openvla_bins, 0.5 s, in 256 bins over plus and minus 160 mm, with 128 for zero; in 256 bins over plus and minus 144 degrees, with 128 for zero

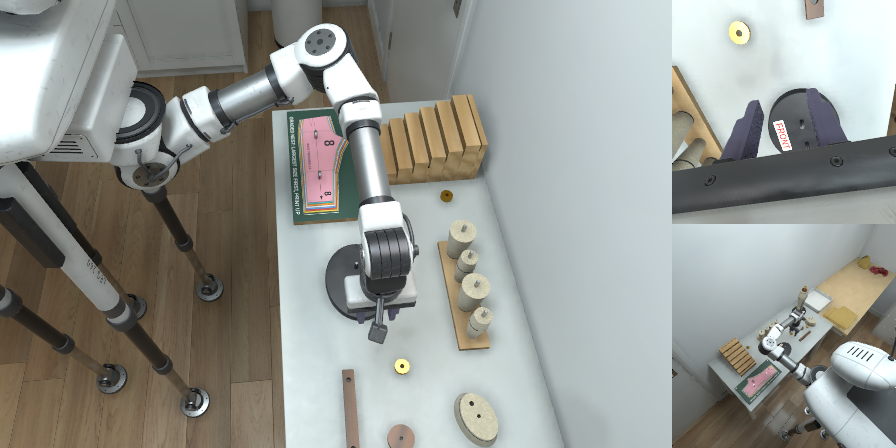R 71 160 938, 0 53 85, -99 10 -6, 44. Base. Camera 1010, 1 -52 -85

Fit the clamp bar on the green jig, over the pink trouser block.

128 128 128 128 128 128 102 116 65 126
